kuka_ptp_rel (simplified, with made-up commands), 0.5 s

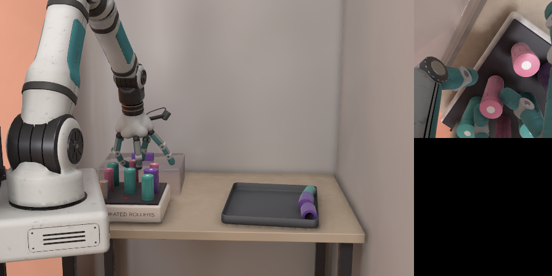R joints -64 23 108 2 36 -168, 299 509 125, 8 21 -98, -63 -75 -21, 37, tips 0 -23 144, 94 -30 143, 18 21 146, -19 23 146, -97 -32 142. Torso joints 633. Base. Camera 84 -1135 554, 24 95 -22, 97 -25 0

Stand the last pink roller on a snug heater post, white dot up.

PTP_REL {A1 0.04, A2 0.92, A3 0.04, A4 0.06, A5 -0.96, A6 -0.11}
GRIP(22.0)
